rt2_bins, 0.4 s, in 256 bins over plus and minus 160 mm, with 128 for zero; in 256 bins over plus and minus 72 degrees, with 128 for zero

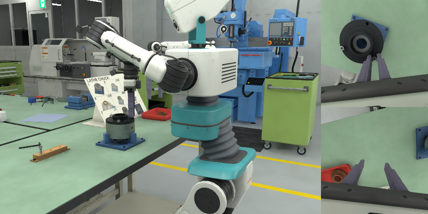R 424 -260 978, 0 0 -100, 35 94 0, 64. L 394 -1 932, 0 0 -100, 46 -89 0, 17. Base. Camera -457 1191 1256, 49 -85 -20, -86 -50 0

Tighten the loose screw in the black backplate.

0 128 128 128 128 128 128 126 128 128 128 128 128 131 255 128 128 128
